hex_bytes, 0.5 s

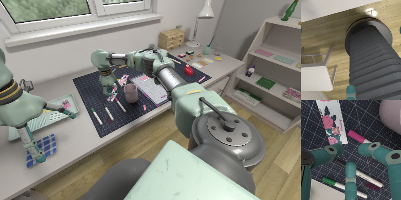R -234 523 596, -1 99 14, 58 12 -81, 26, tips 0 -21 147, 18 11 147, -18 11 147. L -315 345 205, 0 100 0, 62 0 78, 142, tips 0 82 147, 71 -41 147, -71 -41 147. Camera 613, 0 71 71, 100 0 0

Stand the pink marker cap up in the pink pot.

8607DAADB80E75F917D04800800800800800800800800800800800800800800800000800800800800800800800800800
